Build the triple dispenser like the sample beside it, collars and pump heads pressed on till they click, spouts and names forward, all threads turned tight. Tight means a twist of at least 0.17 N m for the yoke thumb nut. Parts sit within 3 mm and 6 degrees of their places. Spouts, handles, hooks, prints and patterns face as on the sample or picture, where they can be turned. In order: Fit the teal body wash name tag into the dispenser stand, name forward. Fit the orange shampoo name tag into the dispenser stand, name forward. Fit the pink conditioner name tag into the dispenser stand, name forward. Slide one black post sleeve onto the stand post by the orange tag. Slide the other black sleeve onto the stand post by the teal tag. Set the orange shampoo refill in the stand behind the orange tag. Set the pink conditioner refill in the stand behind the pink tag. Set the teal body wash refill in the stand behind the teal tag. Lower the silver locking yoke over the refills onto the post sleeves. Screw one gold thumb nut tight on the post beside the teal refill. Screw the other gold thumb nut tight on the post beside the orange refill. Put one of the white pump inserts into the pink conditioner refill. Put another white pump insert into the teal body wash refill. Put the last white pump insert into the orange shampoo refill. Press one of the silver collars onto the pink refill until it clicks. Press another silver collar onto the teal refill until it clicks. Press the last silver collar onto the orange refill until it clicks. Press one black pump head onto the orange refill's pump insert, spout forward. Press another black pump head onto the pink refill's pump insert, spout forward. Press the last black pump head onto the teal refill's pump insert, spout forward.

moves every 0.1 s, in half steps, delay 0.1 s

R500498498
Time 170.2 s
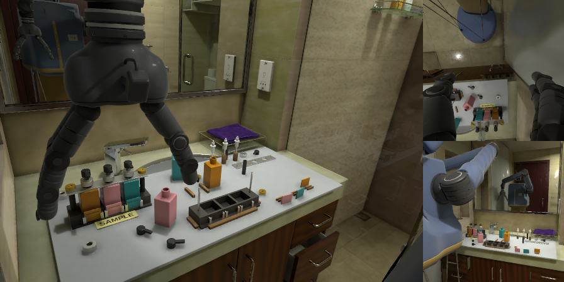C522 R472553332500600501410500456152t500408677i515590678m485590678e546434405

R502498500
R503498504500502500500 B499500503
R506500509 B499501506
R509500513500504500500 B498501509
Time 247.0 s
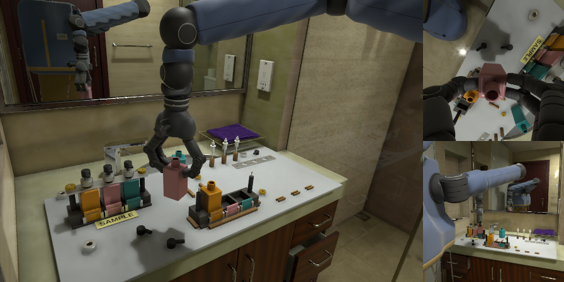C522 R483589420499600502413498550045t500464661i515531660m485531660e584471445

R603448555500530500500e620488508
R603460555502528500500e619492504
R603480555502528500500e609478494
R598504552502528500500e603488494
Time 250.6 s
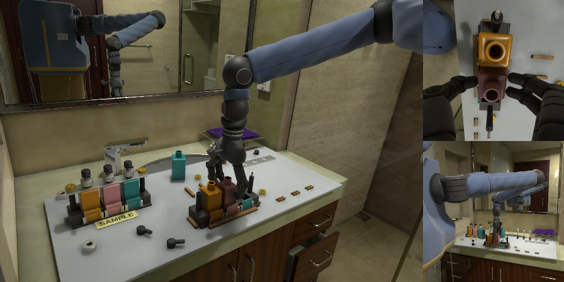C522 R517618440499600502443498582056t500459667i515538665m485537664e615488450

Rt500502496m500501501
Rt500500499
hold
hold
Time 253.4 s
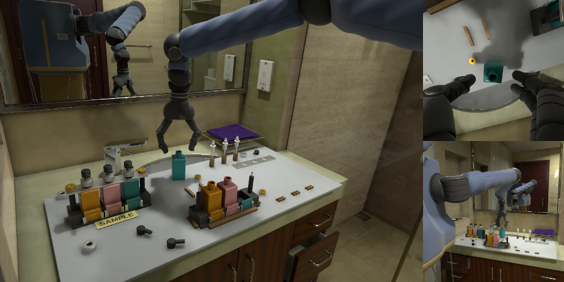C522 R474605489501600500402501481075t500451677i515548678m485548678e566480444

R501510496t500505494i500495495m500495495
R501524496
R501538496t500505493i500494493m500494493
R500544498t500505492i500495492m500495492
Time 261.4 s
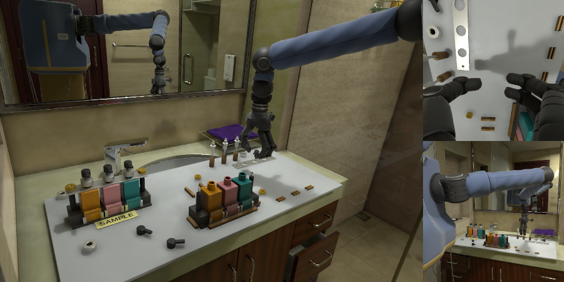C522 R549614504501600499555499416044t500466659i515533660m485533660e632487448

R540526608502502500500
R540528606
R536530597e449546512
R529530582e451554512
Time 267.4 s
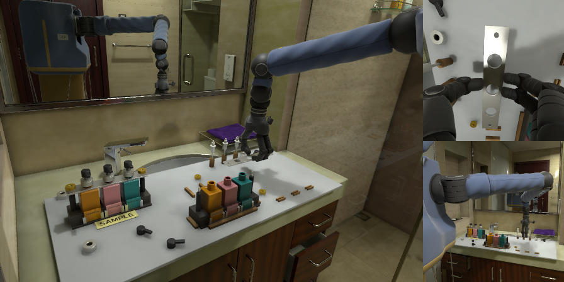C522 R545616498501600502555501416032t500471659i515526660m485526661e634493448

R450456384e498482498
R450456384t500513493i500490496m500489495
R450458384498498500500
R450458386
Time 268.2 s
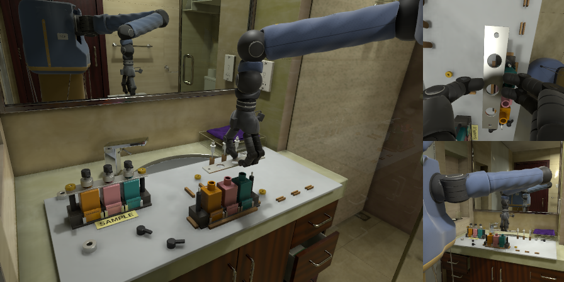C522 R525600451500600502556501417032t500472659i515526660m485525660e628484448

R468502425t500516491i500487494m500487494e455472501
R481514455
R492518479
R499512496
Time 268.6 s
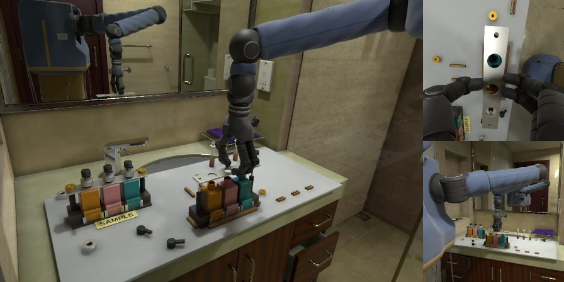C522 R521603441501600501556500417032t500472659i515526660m485525660e622481448

hold
hold
hold
R500502498
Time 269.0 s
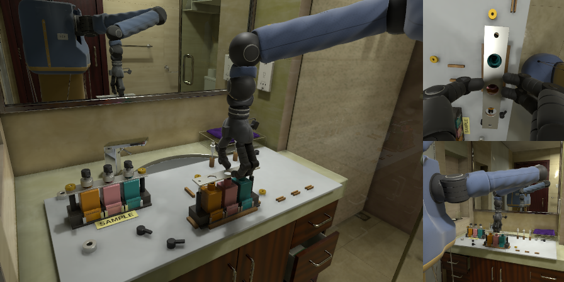C522 R521603441501600501556500417032t500472659i515526660m485525660e622482449

R500508500
R500512500500498502500
R500512498
R500512498
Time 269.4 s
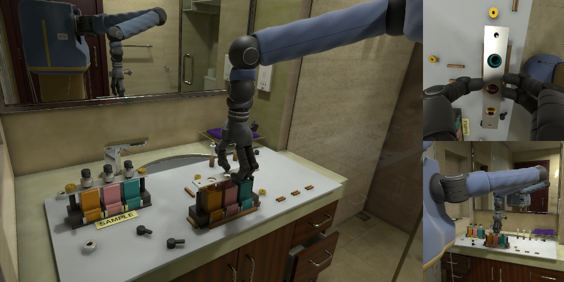C522 R521606442500600501557501418032t500472659i515526660m485525660e622483449

R499510496
R499510496
R500510498t500517491i500486495m500488495
Rt500514493i500481492m500496499
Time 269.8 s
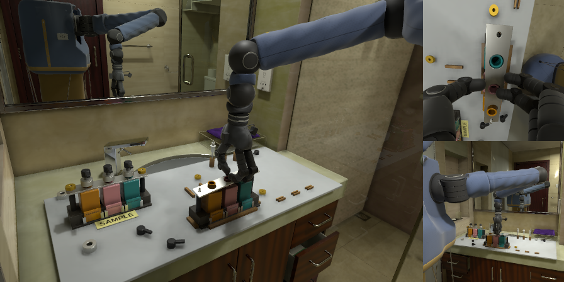C522 R520609442500600501557501418023t500475657i515529662m485513655e621485449

hold
R501498496t500513494i500478490m500499501
hold
Rt500515493i500477489m500499501
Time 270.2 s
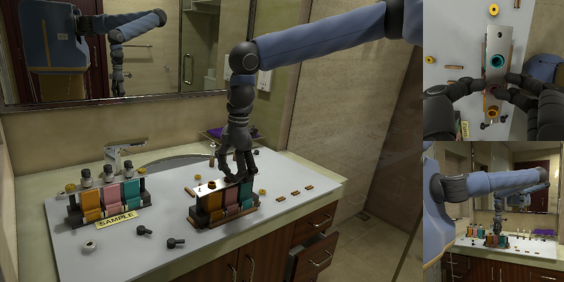C522 R521609442500600500557501418022t500476658i515529663m485511655e622485449

R499500496
R501506496
R501512496
R501516496502500498500
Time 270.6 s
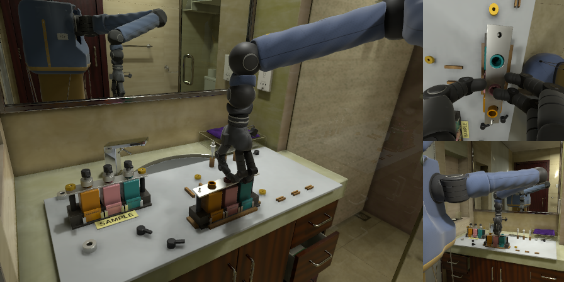C522 R520609442499600501556501417021t500476659i515529663m485510654e622485449

R502520498i500479491m500500502
R502518498
hold
hold
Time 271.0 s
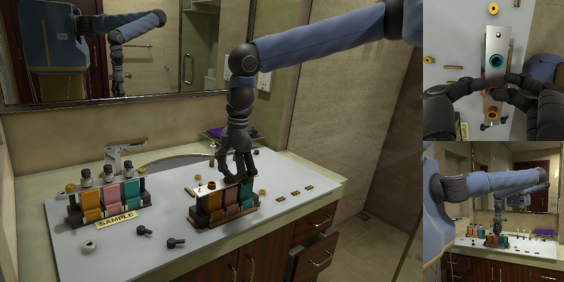C522 R520610442500600500556500417020t500475659i515528663m485508650e621486449

R502506498
R501500496
R499494496
R499490496e500492500
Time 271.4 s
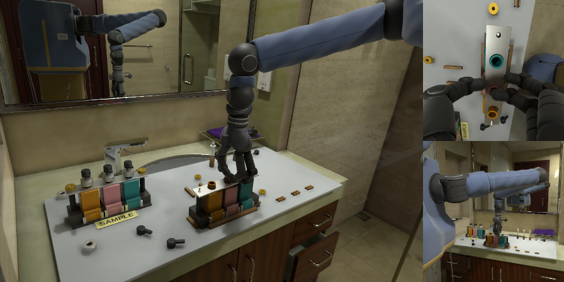C522 R520610442500600500556500417020t500476659i515529663m485508652e621486449

Re496490499
Rm500501501
hold
Rm500500499
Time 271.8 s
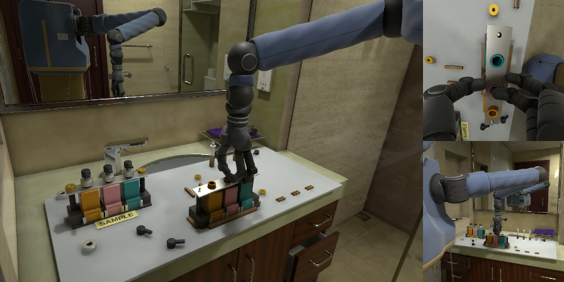C522 R520609442500600501556501417020t500477659i515529663m485508654e620484449

hold
R502502498m500501501
R504510497
R504514497
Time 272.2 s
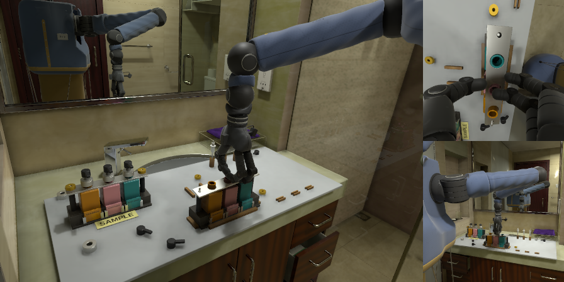C522 R520610442500600501556501417020t500476659i515529663m485508652e620484449

R502516498
R502516498m500503505
hold
hold
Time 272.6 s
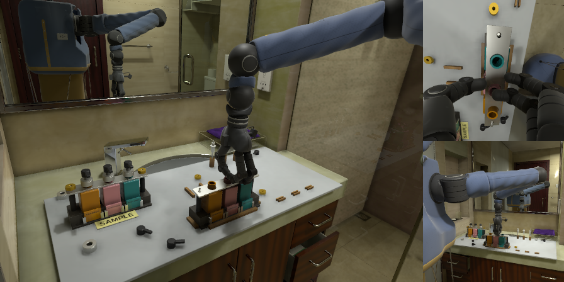C522 R520610442500600500556500417020t500476659i515529663m485508651e621485449

R501506496
R501498496
R501492496t500515491m500502504
R499490496
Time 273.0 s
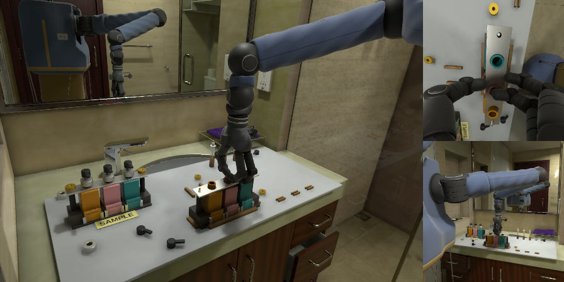C522 R520609442500600500556500417020t500477659i515529663m485508653e621485449

R499490496
Rm500500501
hold
hold
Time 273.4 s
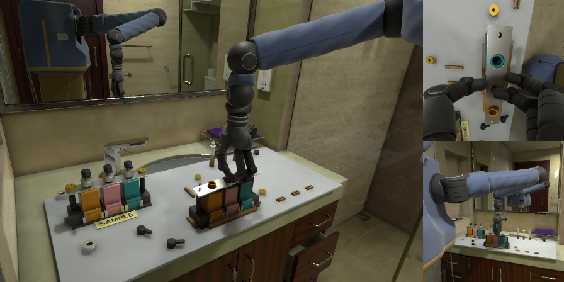C522 R520609442500600501556501417020t500477659i515530664m485509655e620484449

R501506496500498502500
R504514497
R504516497
R503518495t500514492m500503502
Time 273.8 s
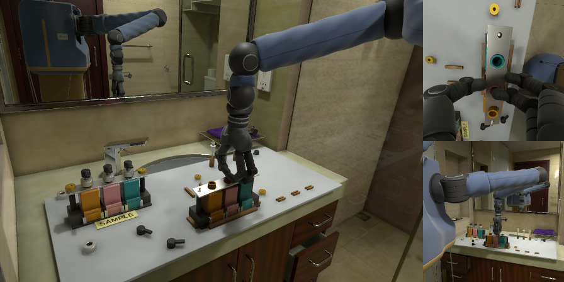C522 R520610442499600501557501418019t500477659i515529664m485508652e621485449

R503518495
hold
hold
hold
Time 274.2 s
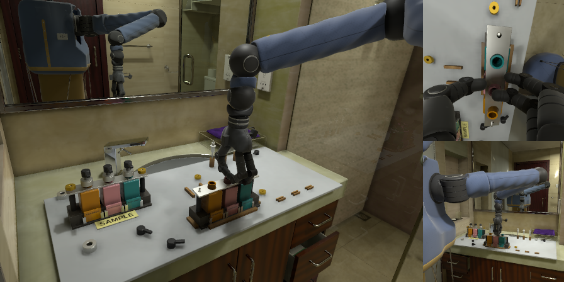C522 R520610442499600500557501418020t500476659i515529664m485508649e622486449

R501506496
R501500496
R501494496
R499490496
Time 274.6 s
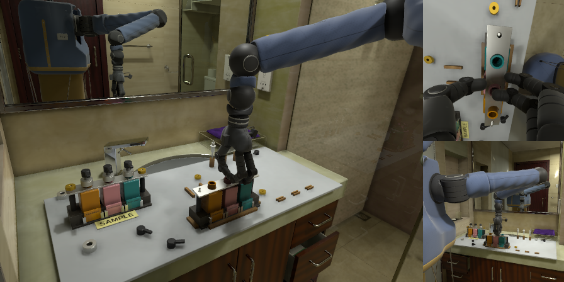C522 R520610442499600500557501418020t500477659i515529664m485508652e622485449

Rm500501503
hold
R501496496m500499500
hold
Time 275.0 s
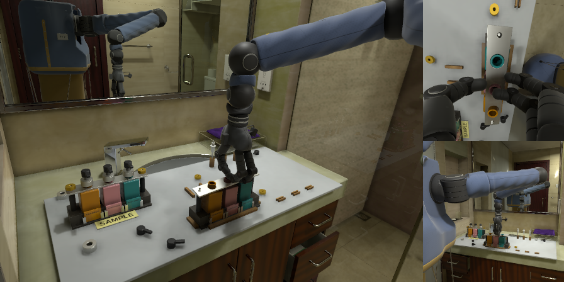C522 R520609442499600501557501418020t500477659i515529664m485509654e621485449

R501498496m500501501
R501504496
R503510495
R503516495
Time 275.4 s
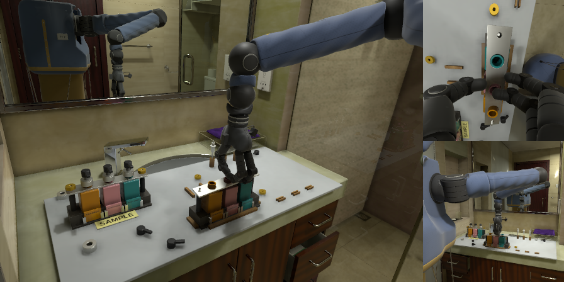C522 R520610442499600501557501418020t500476659i515529664m485508653e621485449

R503518495
Rm500503505
hold
R502514498
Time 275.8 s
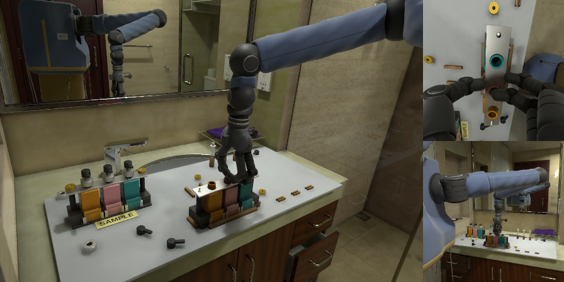C522 R520610442499600500557501418020t500476659i515528663m485508650e622486449

hold
hold
R501506496
R501500496e498494500
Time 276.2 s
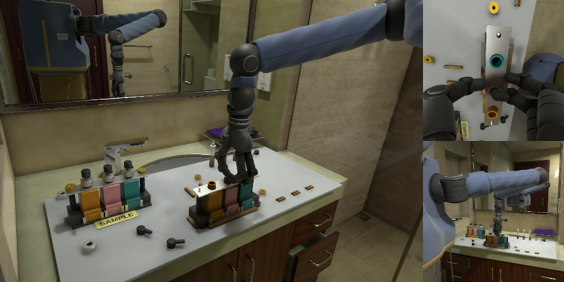C522 R520610442499600500557501418020t500476659i515529663m485508651e622486449

R501494496
R501490496m500502504
R501492494
Rm500500501
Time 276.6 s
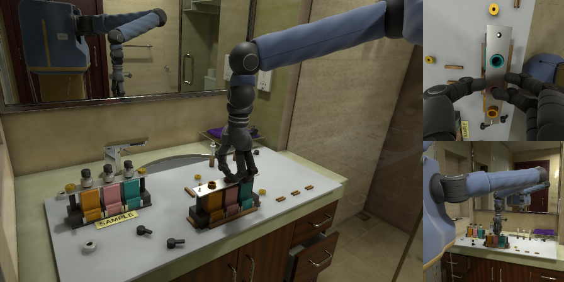C522 R521609442499600501556501417020t500476659i515529664m485509655e621484449

Rm500499499
R499496496
Rt500512494i500484493
Rt500504498i500494498
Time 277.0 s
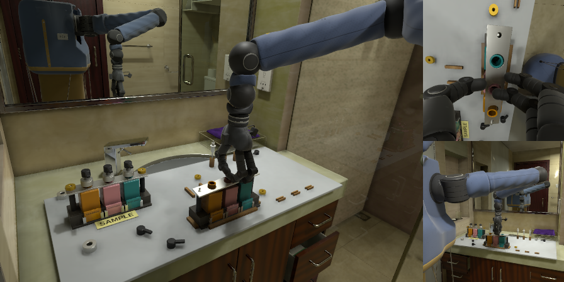C522 R520609442500600501556501417020t500476659i515529664m485508654e621484449

Rt500499500i500501500m500501501
Rt500497500i500502500m500503501
Rt500496500i500504500m500505501
Ri500503500m500506501
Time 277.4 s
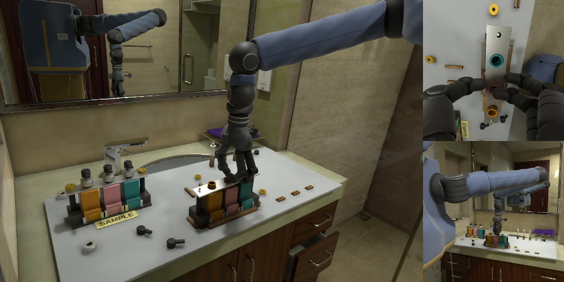C522 R521609441500600501557501418024t500474659i515530664m485511655e621484449

Rt500499500i500497498m500510503
R501498496i500494498m500510504
Ri500495498m500509504
Rm500507503
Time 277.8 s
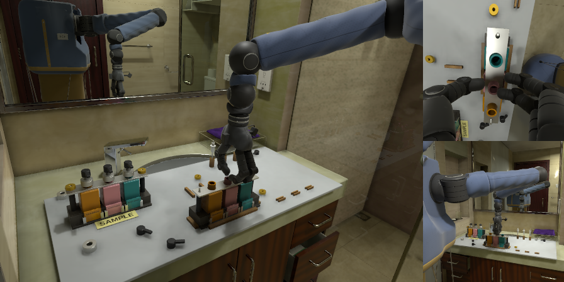C522 R521609441499600501557501418028t500473659i515527662m485519656e621484449

R501500496m500507503
Rm500507504
R503502493
Rm500506504
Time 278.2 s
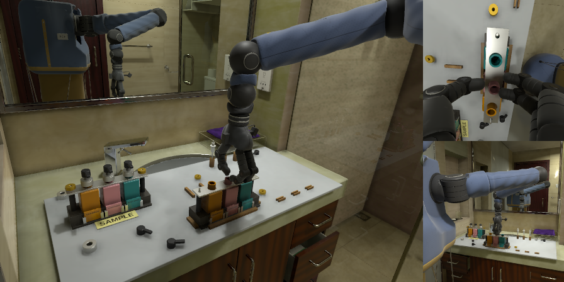C522 R521609441499600501557501418029t500473659i515527661m485521657e622484449

R501504496
Rt500501499i500499499m500501501
Rm500498499
Ri500498499
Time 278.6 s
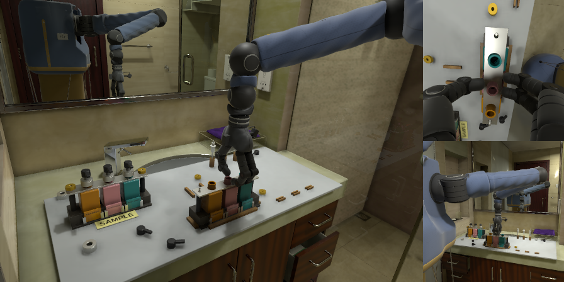C522 R521610441500600501557501418030t500473659i515526661m485525660e621485449

Rm500499500
hold
R499502496
R499506496
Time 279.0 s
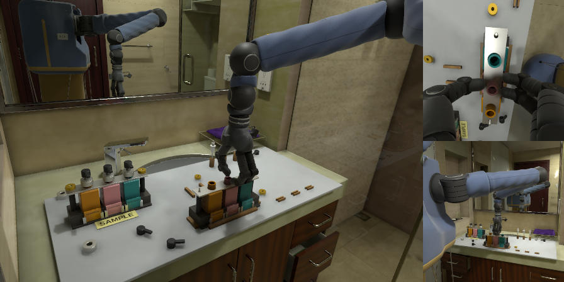C522 R521610441500600501557501418029t500473658i515525660m485525660e621485449

R502508498
R502506498
hold
hold
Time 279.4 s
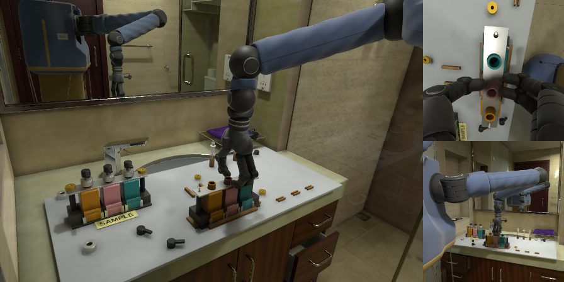C522 R521612441500600501557501418029t500473658i515525660m485525660e621486449

hold
Rt500492500i500509500m500509500
R500498498
Rt500493500
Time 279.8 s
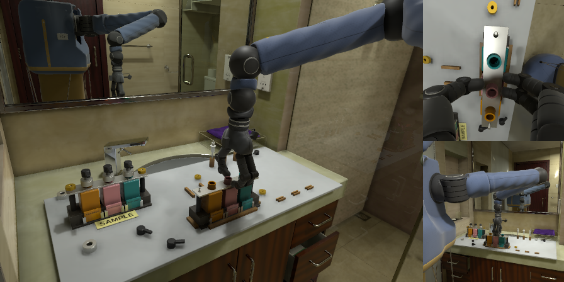C522 R521612441500600501557501418040t500468658i515531661m485530660e621486449

hold
hold
R499498496
hold
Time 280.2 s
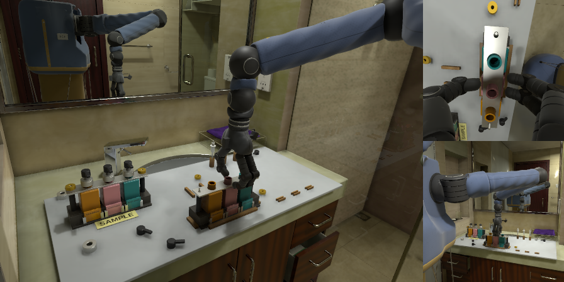C522 R521612441500600501557501418046t500465658i515534661m485533660e621486449

hold
hold
R500486498
R500474498
